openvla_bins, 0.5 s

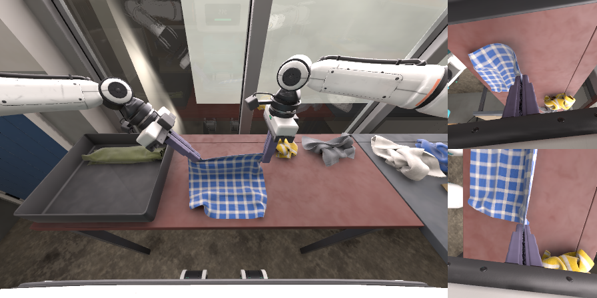R 138 30 490, -5 74 67, -1 -67 74, 2. L -93 25 484, 61 59 53, 3 -68 73, 2. Base. Head 0 49. Camera 1276, 0 -66 -75

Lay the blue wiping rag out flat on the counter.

128 110 177 123 128 127 0 128 110 178 122 126 133 0 128 128 128 128 128
